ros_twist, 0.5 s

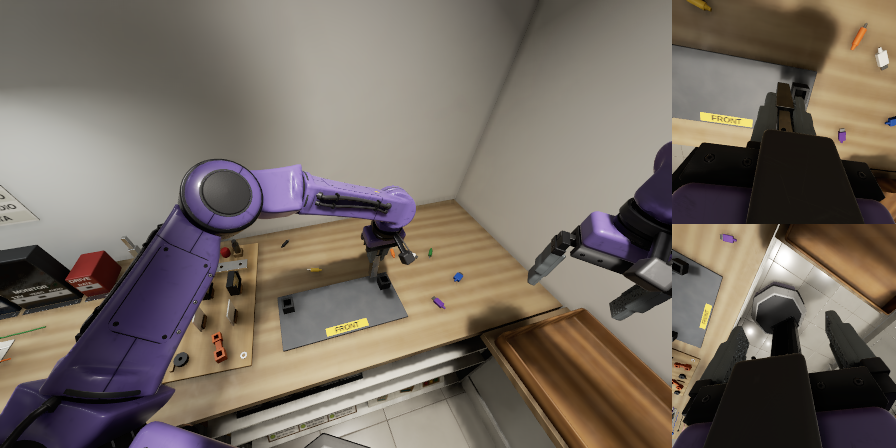R 407 -288 357, 0 0 -100, -34 -94 0, 94. L 577 11 152, 15 9 -98, 48 -88 -1, 20. Base. Camera 131 19 682, 71 17 -69, 23 -97 0

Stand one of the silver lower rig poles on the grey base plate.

right_twist: {linear: {x: 0.000, y: 0.000, z: 0.000}, angular: {x: 0.00, y: 0.00, z: 0.00}}
right_gripper: {position: 0.094}
left_twist: {linear: {x: 0.005, y: -0.043, z: -0.021}, angular: {x: 0.00, y: 0.00, z: 0.00}}
left_gripper: {position: 0.000}
cmd_vel: {linear: {x: 0.000, y: 0.000}, angular: {z: 0.000}}
